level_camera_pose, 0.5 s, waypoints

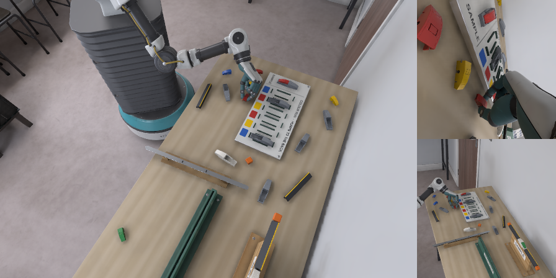R 124 806 599, -32 75 -57, 87 0 -48, 2, tips 15 35 124, 16 60 125, 7 44 71, -10 40 63, -21 39 57. Base. Camera 825, -3 89 45, 100 4 0
R531701400468575443587500452002t500500500i500500500m500500500r500500500l500500500 B500500500

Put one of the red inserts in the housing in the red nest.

R545687399490574434599504489000t501510497i501490497m500500495r500500495l500501497
